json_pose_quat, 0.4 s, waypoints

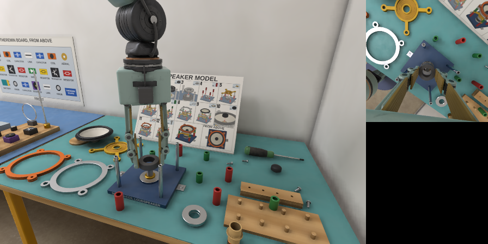R 530 -334 84, 0 -1 -100, 50 -87 1, 56. Camera 95 -565 375, 89 27 -36, 30 -95 2
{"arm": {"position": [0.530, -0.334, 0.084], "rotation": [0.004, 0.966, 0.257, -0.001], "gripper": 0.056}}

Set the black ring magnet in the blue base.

{"arm": {"position": [0.530, -0.334, 0.062], "rotation": [0.000, 0.966, 0.257, -0.002], "gripper": 0.053}}
